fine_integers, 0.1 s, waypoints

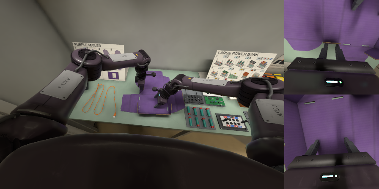R 477 -66 17, 0 36 -93, 100 1 0, 80. L 571 58 67, 0 1 -100, -100 -7 0, 24. Base. Head 6 58. Camera 122 7 695, 52 5 -85, 10 -100 0
47687,-6581,1739,-20107,-20303,-3759,7962,57145,5827,6743,-22914,21434,153,2400,0,0,0,987,10205

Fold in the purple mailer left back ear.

47357,-7121,541,-20207,-20439,-3553,7980,57587,2837,3418,-22899,21415,105,2400,4,24,9,845,10190
